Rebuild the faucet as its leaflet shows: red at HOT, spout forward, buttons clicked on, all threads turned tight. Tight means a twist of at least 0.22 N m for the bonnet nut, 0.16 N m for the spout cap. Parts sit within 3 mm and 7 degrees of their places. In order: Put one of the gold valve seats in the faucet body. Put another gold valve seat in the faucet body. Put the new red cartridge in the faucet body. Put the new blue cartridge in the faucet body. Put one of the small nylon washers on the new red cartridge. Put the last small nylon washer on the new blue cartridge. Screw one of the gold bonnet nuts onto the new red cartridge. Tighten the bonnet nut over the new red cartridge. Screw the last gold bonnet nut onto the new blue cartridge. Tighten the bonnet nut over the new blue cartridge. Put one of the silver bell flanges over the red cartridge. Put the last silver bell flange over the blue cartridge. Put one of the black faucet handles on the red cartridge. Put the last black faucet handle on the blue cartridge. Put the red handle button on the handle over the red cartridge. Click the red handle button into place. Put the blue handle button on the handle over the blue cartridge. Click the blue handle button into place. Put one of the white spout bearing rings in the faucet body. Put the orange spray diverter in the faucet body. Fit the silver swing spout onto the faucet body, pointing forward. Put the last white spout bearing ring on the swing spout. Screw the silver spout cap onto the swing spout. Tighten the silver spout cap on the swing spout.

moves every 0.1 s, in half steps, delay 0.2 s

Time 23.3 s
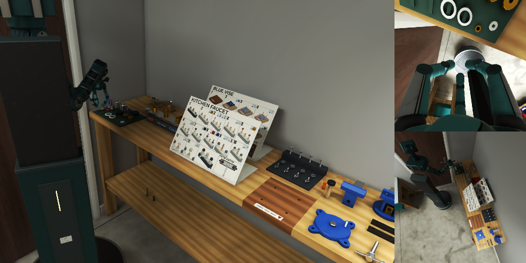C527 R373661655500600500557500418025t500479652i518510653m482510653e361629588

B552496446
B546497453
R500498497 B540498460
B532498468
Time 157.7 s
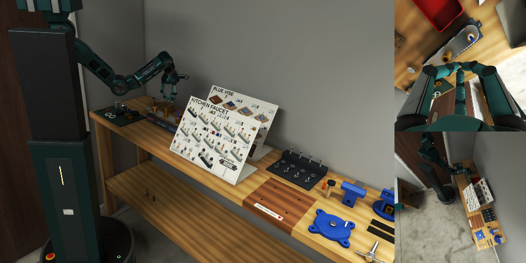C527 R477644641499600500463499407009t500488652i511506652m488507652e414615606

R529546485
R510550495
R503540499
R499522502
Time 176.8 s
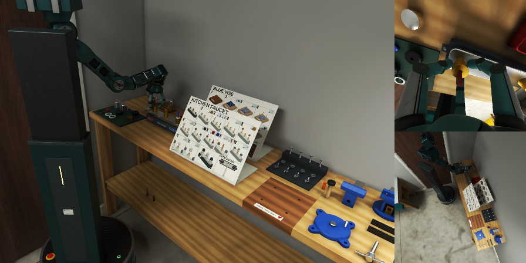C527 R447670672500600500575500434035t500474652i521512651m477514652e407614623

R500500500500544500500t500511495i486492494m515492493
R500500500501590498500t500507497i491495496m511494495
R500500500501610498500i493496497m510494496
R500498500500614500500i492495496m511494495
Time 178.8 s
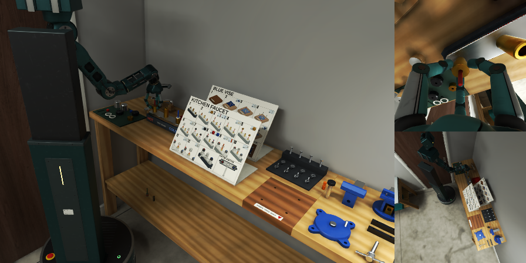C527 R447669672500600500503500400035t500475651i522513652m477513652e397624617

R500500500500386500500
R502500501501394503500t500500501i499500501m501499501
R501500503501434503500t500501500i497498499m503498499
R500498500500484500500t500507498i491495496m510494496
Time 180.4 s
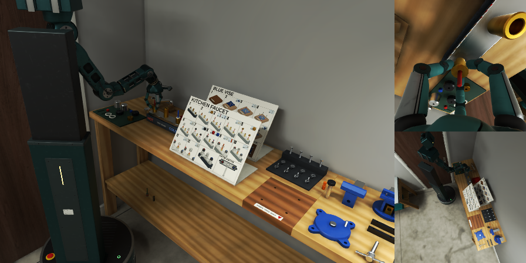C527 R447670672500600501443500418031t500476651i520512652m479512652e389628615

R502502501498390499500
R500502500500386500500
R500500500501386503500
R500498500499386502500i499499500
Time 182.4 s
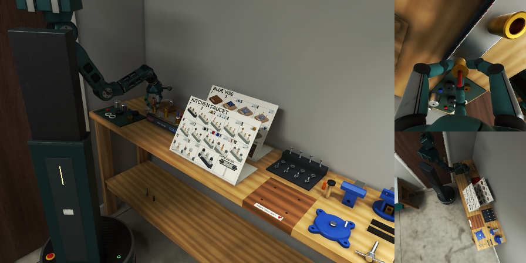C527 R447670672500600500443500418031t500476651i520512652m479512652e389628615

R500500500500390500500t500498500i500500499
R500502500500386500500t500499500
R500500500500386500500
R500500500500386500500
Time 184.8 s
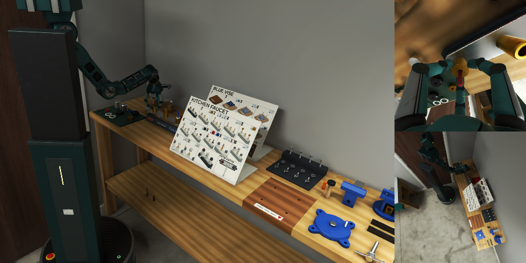C527 R447670672500600499502499400035t500474651i522513651m477513652e397624617

R502498501500386500500
R502498501500394500500t500500501i503501501m502499500
R499498502499434502500t500501500i499499500m504498499
R499500502499484502500t500507498i492496497m510494496
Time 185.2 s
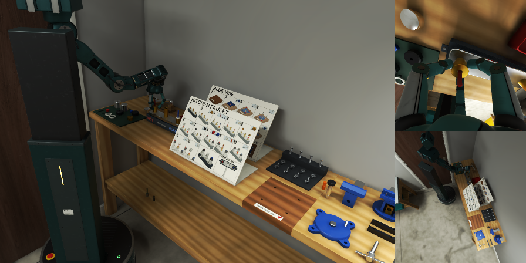C527 R447670672500600500575500434035t500474652i521512651m477513652e407614623

R500500500500544500500t500510496i487492495m514492494
R501500498501588498500t500508497i491495496m512493495
R500498500501610498500t500506498i493496498m510494496
R500498500500614500500t500507497i492496497m511494495
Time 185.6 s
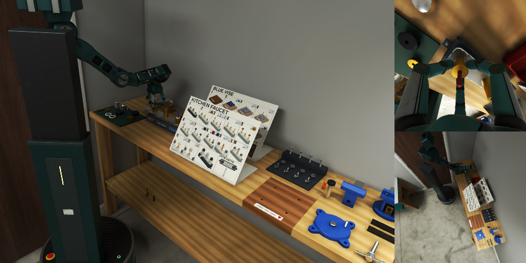C527 R447670672500600499573500432030t500476651i519511651m479512652e405617621

R499500502500614500500t500508497i491495496m512493494
R497500501501614498500t500509496i489494494m514492493
R497498501501614498500t500510496i488493494m515491493
R499498502501606498500
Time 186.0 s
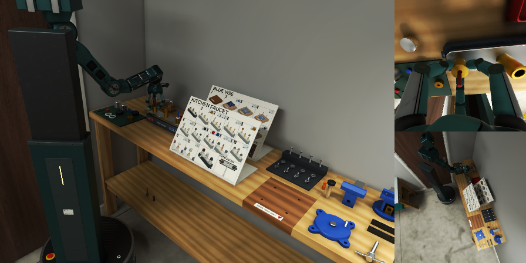C527 R447670672499600499500499400030t500477651i519511651m479512652e394626616

R500498504501568498500
hold
R500498504500504500500
hold
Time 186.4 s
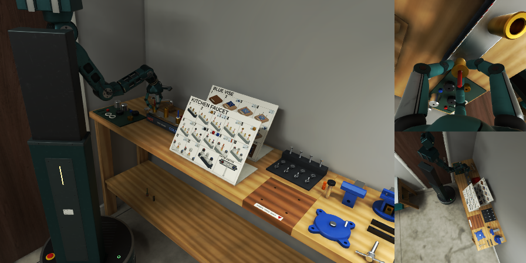C527 R447670672500600500442500418030t500477651i519511651m479512652e389628615

hold
R500498504500498500500t500507497i491495496m511493495
R501498503500488500500t500502499i497498499m504498499
R499498502499450502500t500499500i501500500m499500500
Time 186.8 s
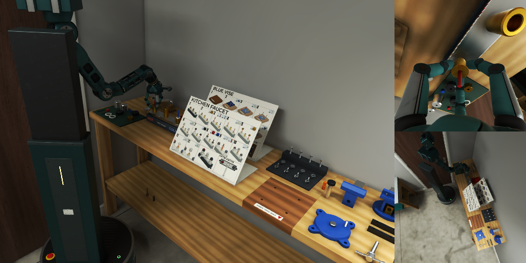C527 R447670672500600500442500419030t500477651i519511651m479512652e389628615

R499500502499410502500t500499500m499501500
R501500503500390500500t500499500i501500500
R500500500500386500500
R500500500499386502500
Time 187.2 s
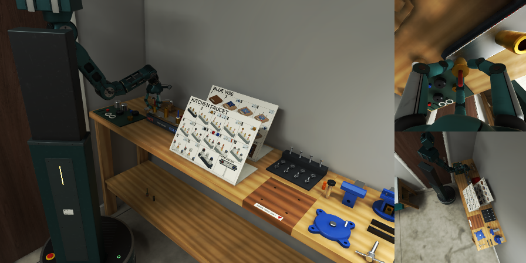C527 R447670672500600500492500400034t500475651i522513651m477513652e394626616

R500500500499386502500i499500499
R502500501502386501500
R502500501502394501500t500500501i500500501m501499501
R500498500500434500500t500501500i498499500m503498499
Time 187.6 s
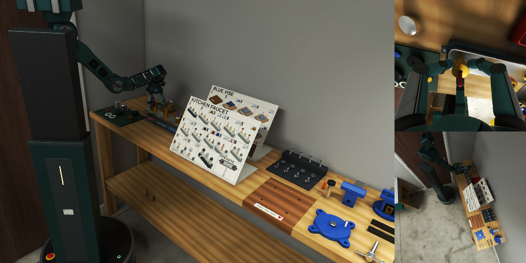C527 R447670672500600500568500427034t500475651i522512651m477513652e405616621

R500498500500484500500t500506498i492495497m510494496
R500500500500544500500t500510496i487493494m514492493
R500500500500588500500t500508497i491495496m511494495
R500498500500610500500i493496497
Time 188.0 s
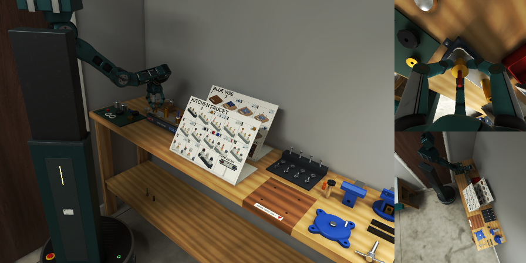C527 R447670672500600500579500439031t500476651i519511651m479512652e407614623

R500498500500614500500i492495497
R499498502500614500500t500509497i490494496m513493495
R497498501501614498500t500510496i488493495m514492493
R497498501501614498500t500510496i488493494m515491493
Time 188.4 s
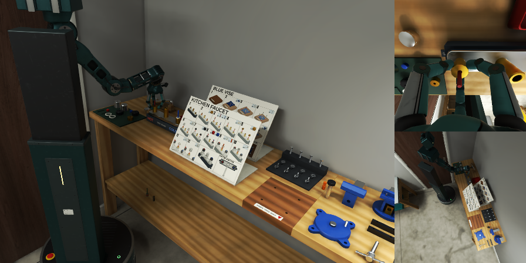C527 R447670672499600499510499401030t500477651i519511651m479512652e397624617

R499498502501606498500t500508497i490495496m511493495
R498498503501566498500t500503499i497498499m504498499
R498498503500516500500t500499500i501500500m499500500
R499500502499456502500t500498500m499501500
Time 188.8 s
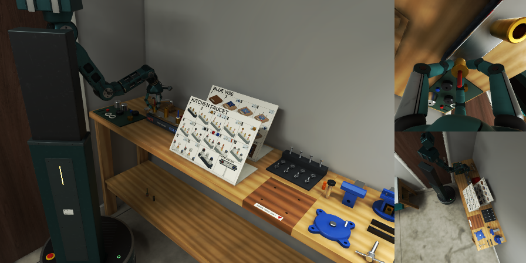C527 R447670672500600500444500417031t500477652i520511651m479512652e389628615

R500502500497412501500t500498500i501500499m498501500
R502500501500390500500
R502500501502386501500
R500500500502386501500
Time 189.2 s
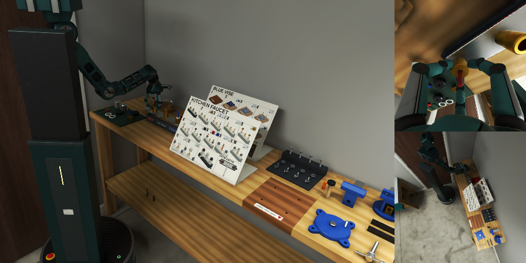C527 R447670672500600499492499400035t500474652i522513651m477513652e394626616

R500500500500386500500
R502500501500386500500
R502498501500394500500t500501501i500500502m502499501
R499498502500434500500t500501500i499499500m503498499
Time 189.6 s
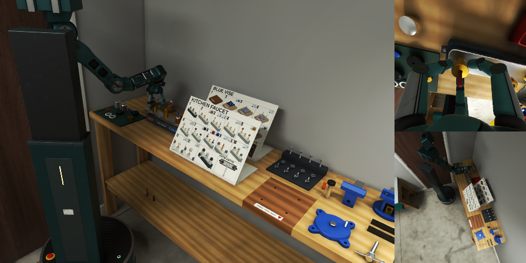C527 R447670672500600500568500427035t500474652i522513651m477514652e405616621

R500500500499484502500t500507498i492496497m510494496
R500500500500544500500t500511496i487492494m515491493
R500500500500590500500t500506498i494496498m509495497
R500498500500610500500t500507498i494496498m510494496
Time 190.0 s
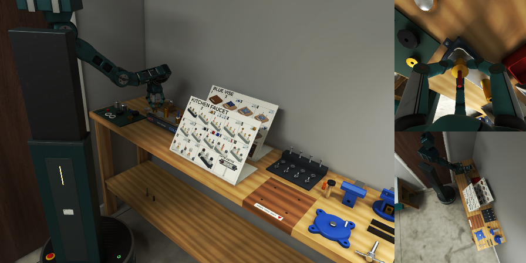C527 R447670672500600499579500439030t500476652i519511651m479512652e407614623

R500498500500614500500t500508497i492495497m511493495
R499500502501614498500t500509496i490494495m513493494
R497500501501614498500
R497498501501612498500i491495496
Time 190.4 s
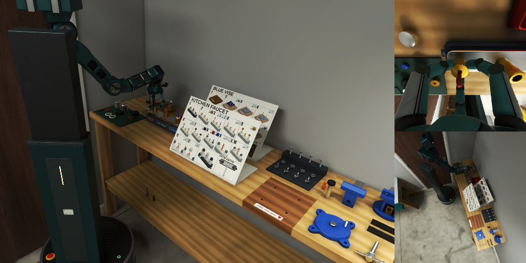C527 R447670672499600499510499400030t500477652i519511651m479512652e397624616

R499498502500606500500t500506498i493496497m509495496
R500498504500568500500t500502499i498499499m503498499
R500498504501516498500t500499500i501500500m499500500
R499500502500456500500m499501500
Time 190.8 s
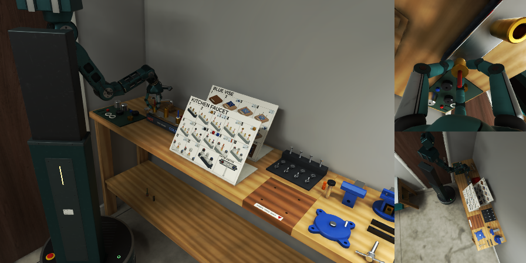C527 R447670672499600500444500417031t500477652i520512651m479512652e389628615

R500502500498410499500t500498500i500500499m498501500
R502500501498390499500t500498500
R500500500499386502500
R500500500501386503500
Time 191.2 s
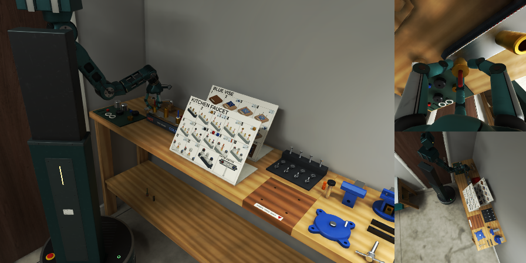C527 R447670672500600500492500400035t500475652i522513651m477513652e394626616

R500500500502386501500
R502500501500388500500
R502498501500394500500t500501501i501500502m502499500
R499498502500434500500t500501500i501500501m502499499
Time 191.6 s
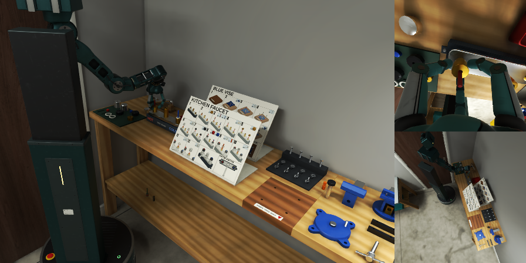C527 R447670672500600500568500427036t500474652i522513651m477514652e405616621

R500500500500484500500t500505498i495497498m508496497
R500502500500544500500t500510496i488493494m514492494
R500500500500590500500t500508497i489494496m512493495
R500498500500610500500t500506498i494497498m510494496
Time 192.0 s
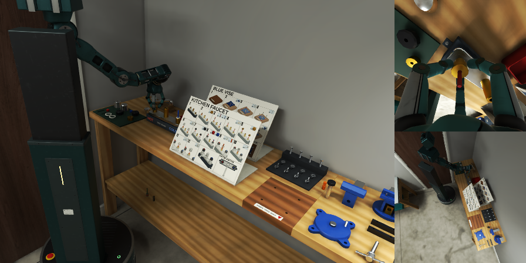C527 R447670672500600499579500439031t500476651i519511650m479512651e407614623

R500498500500614500500t500507497i492496497m511494495
R499500502501614498500t500509497i491495496m512493495
R499500502501614498500t500510496i489494495m514492494
R499498502501612498500t500510496i488493494m515491493
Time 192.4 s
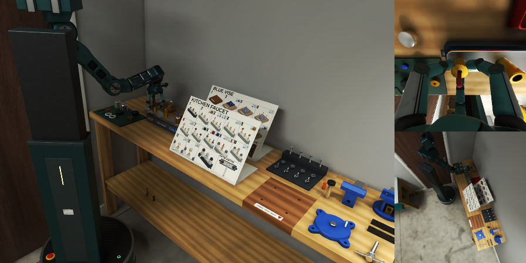C527 R447670672500600499510499400030t500476651i519511651m479512651e397624616

R499498502501606498500t500508497i491495496m511493495
R500498504501566498500t500503499i497498499m504498499
R500498504500516500500t500499500i501500500m499500500
R499500502500456500500t500498500m499501500
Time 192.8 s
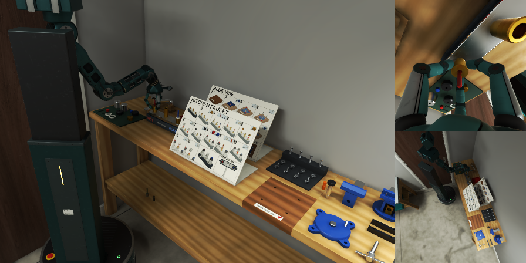C527 R447670672500600500444500417030t500477651i520511651m479512652e389628615

R500500500500412500500i500500499
R502500501500390500500
R502500501499386502500
R500500500499386502500
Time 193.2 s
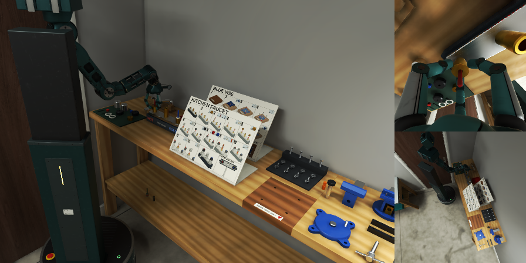C527 R447670672500600500492500400034t500475651i522512651m477513652e394626615

R500500500500386500500
R502500501500386500500
R502500501502394501500t500500501i501500502m501499501
R499498502502434501500t500501500i500500501m503498499
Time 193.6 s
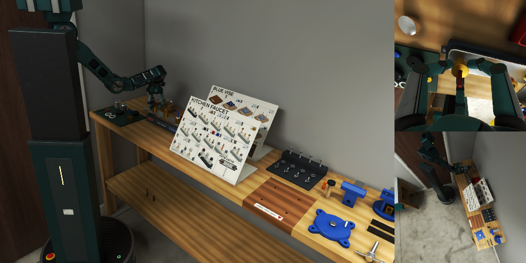C527 R447670672500600499568499427035t500474651i521512651m477513652e405616621

R499500502500484500500t500506498i493496498m509495496
R500500500498544499500t500510496i487493494m514492493
R500500500500590500500t500508497i490494496m512493495
R500498500500610500500t500506498i493496497m510494496
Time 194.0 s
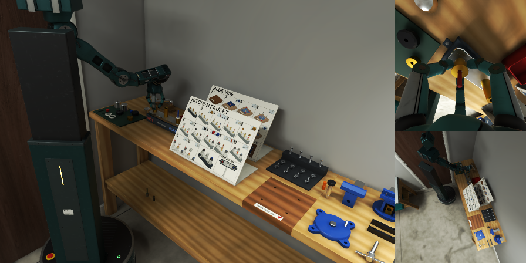C527 R447670672500600499579500439031t500476651i519511651m479512651e407614623

R500498500500614500500t500507498m511493496
R499498502501614498500t500508497i491495496m513492494
R497498501501614498500t500509496i489494495m514491493
R499498502501614498500t500510496i488493494m515491492
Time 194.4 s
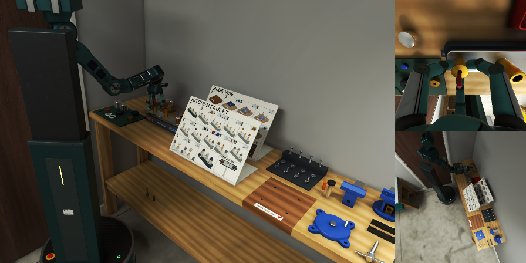C527 R447670672500600499510499400030t500477651i519511651m479512652e397624616

R499498502501606498500m515491493
R499498502501568498500
R500498504
R500498504500504500500
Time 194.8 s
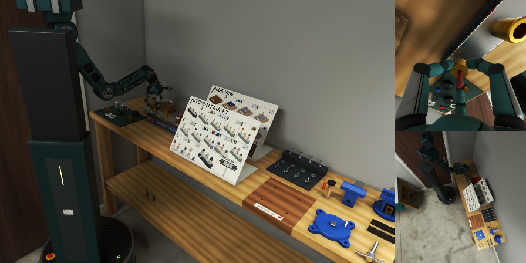C527 R447670672500600500444500417030t500477651i519511651m479512652e389628615

hold
Rt500507497i491495496m511493495
R501498503500498500500t500502499i497498499m504498499
R501498503500488500500t500499500i501500500m499500500
R499500502499450502500t500499500i501501500
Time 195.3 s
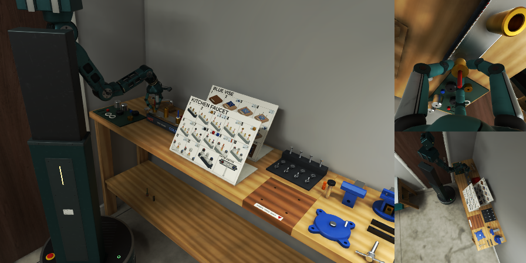C527 R447670672500600500442500419030t500477651i520511651m479512652e388628615

R499500502499410502500t500498500m499501500
R500500500499390502500t500499500
R502500501500386500500
R502500501500386500500
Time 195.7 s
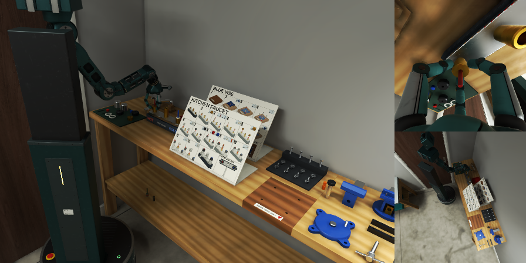C527 R447670672500600500482500402035t500475651i522513652m478513652e394626616

R500500500500386500500
R500500500499386502500
R500500500501396503500t500500501i500500501m502499500
R500498500502434501500i498499500m504498499
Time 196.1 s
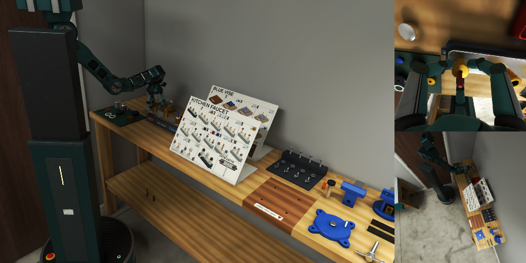C527 R447670672501600500561499420035t500475651i522512651m477513652e405616621

R500500500500484500500t500506498i492495497m510494496
R500500500498544499500t500510496i487492494m515492493
R500500500500590500500t500507497i491495496m511494495
R500498500500610500500
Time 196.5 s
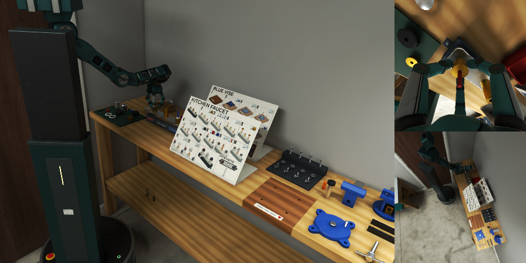C527 R447670672500600499584500445031t500476652i520511651m479512652e407614623

R500498500500614500500t500507497i491495496m511493495
R499498502501614498500t500508497i490494495m513493494
R499498502501614498500t500510496i488493494m515492493
R499498502501614498500i487493494m515491493
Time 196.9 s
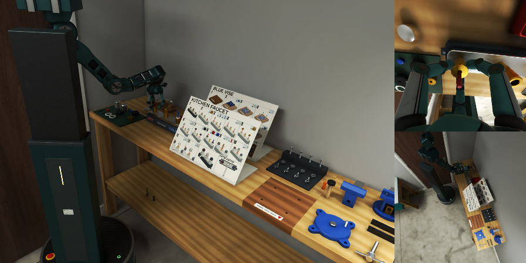C527 R447671672499600499520499402030t500476651i519511651m479512652e397624616

R499498502501606498500t500507497i490494496m512493495
R500498504501566498500t500502499i497498498m504498498
R500498504501516498500t500499500i501500500m499500500
R501498503500456500500t500498500m499501500
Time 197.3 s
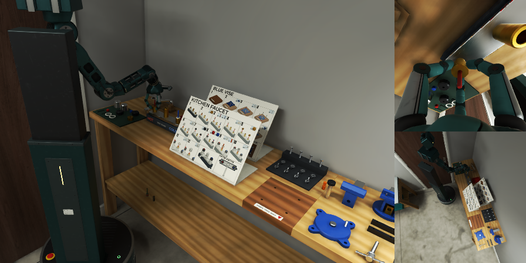C527 R447671672500600500446500416030t500477651i520511651m479512652e389628615

R500500500499410502500t500498500i500500499m499501500
R500500500499390502500
R500502500500386500500
R502500501500386500500
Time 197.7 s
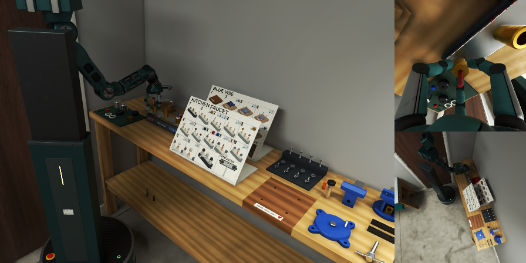C527 R447670672500600500482500402035t500474651i522513651m477513652e394626616

R502500501500386500500
R500500500500386500500
R500500500501394503500t500500501i501500501m499500500
R500498500501434503500i499500500m503498499
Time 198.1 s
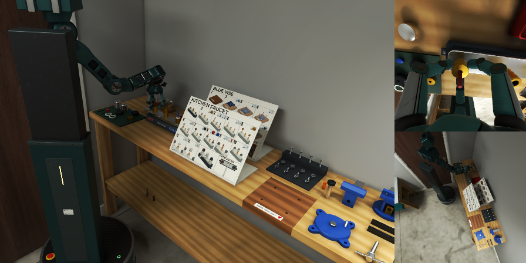C527 R447671672501600500560499420035t500474651i522512651m477513652e405617621

R500498500500484500500t500506499i493496498m509495497
R500500500498544499500t500511496i486492494m516491493
R500500500500588500500t500507497i491495497m511494496
R500500500500610500500i493496497
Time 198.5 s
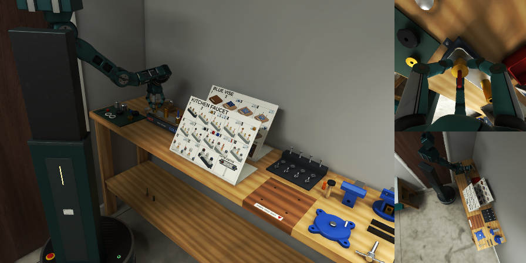C527 R447670672500600500584500445031t500475652i520511651m479512652e407614623

R499500502501614498500t500507497i492496497m511494495
R499500502501614498500t500508497i491495496m512493495
R499498502501614498500t500509496i489494495m514492493
R499498502500614500500t500510496i488493494m515491493
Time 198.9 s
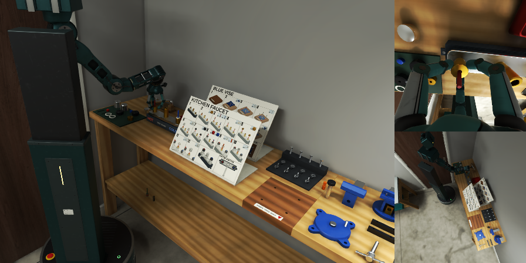C527 R447671672500600499520499402030t500476651i519511651m479512652e397624616

R500498504501606498500t500507497i491495496m511493495
R500498504501566498500t500502499i497498499m504498499
R501498503501516498500t500499500i501500500m499500500
R501500503500458500500t500498500m499501500
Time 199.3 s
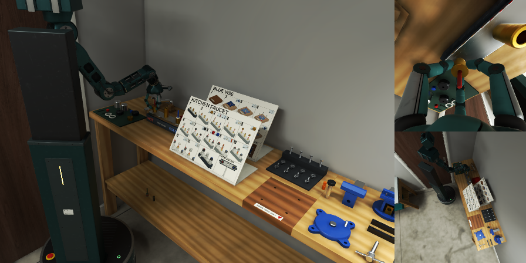C527 R447671672500600500446500416030t500476651i520511651m479512652e389628615

R501500503499412502500t500498500i500500499
R500500500499390502500m499500500
R500500500500384500500
R500500500502386501500
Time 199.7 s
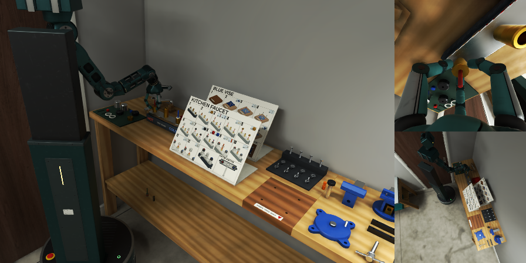C527 R447670672500600499481499402035t500474651i522513651m477513652e394626616

R502500501502386501500
R502500501500386500500
R500500500500394500500t500500501i501500502m502499500
R499498502499434502500i500500501m503498499
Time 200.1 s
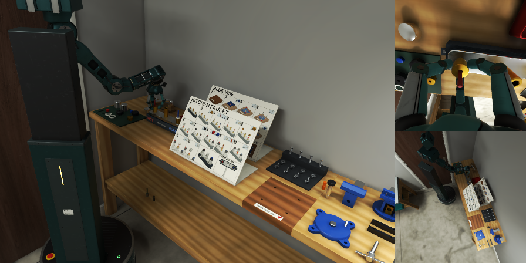C527 R447671672500600500560500420035t500474651i521512651m477513652e405617621

R500500500499484502500t500506499i494496498m509495497
R500500500500544500500t500511496i487492494m515491493
R500500500501590498500t500511495i486492493m516491492
R500498500501610498500t500506497i493496497m510494495
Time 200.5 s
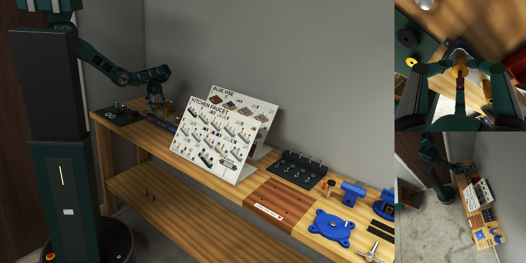C527 R447671672500600499584500445031t500476652i520512651m479512652e407614623

R499498502500614500500i492496497m511494496
R499498502500614500500t500508497i491495496m512493495
R499498502501614498500t500509497i489494495m514492494
R499498502501614498500t500510496i488493494m515491492
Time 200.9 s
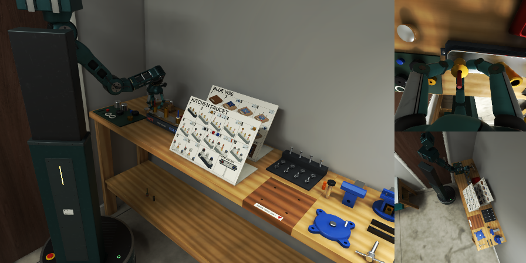C527 R447671672499600499520499402030t500476651i519511651m479512652e397624616

R499498502501606498500t500507497i491495496m511493495
R500498504501566498500t500502499i497498499m504498499
R500498504501516498500t500499500i501500500m499500500
R501498503500456500500t500498500m499501500
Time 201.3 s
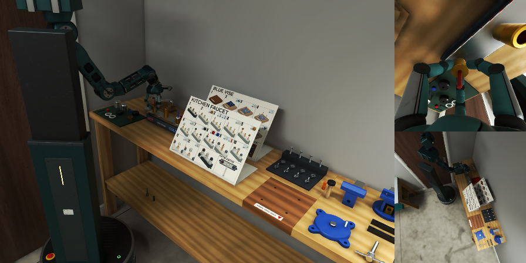C527 R447671672500600500446500416030t500476651i520511651m479512652e389628615

R500500500497410501500i500500499m499501500
R502502501499390502500
R502502501500386500500
R500500500502386501500
